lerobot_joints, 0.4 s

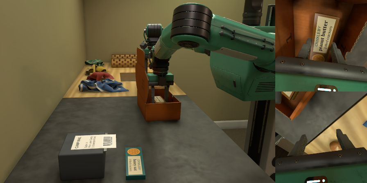R joints 96 56 -83 131 101 -96 23, 422 -219 140, 0 1 -100, 79 -61 -1, 76. L joints 106 13 -108 113 99 -72 6, 439 -27 52, 1 1 -100, -100 0 -1, 49. Torso joints 515. Base. Camera 703 932 382, -16 -95 -28, -99 17 0
{"right_j1.pos": 96.3, "right_j2.pos": 55.9, "right_j3.pos": -83.2, "right_j4.pos": 130.8, "right_j5.pos": 100.7, "right_j6.pos": -96.4, "right_j7.pos": 23.2, "right_grip.pos": 69, "left_j1.pos": 106.1, "left_j2.pos": 13.1, "left_j3.pos": -107.9, "left_j4.pos": 113.1, "left_j5.pos": 99.1, "left_j6.pos": -71.9, "left_j7.pos": 5.8, "left_grip.pos": 44, "t1.pos": 514.5, "forward.pos": 0.0, "left.pos": 0.0, "turn_left.pos": 0.0}

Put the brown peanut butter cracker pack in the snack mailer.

{"right_j1.pos": 96.2, "right_j2.pos": 55.9, "right_j3.pos": -83.2, "right_j4.pos": 130.8, "right_j5.pos": 100.6, "right_j6.pos": -96.4, "right_j7.pos": 23.2, "right_grip.pos": 69, "left_j1.pos": 106.0, "left_j2.pos": 13.2, "left_j3.pos": -108.7, "left_j4.pos": 113.2, "left_j5.pos": 98.7, "left_j6.pos": -70.8, "left_j7.pos": 5.8, "left_grip.pos": 58, "t1.pos": 515.1, "forward.pos": -0.1, "left.pos": -0.1, "turn_left.pos": 0.0}
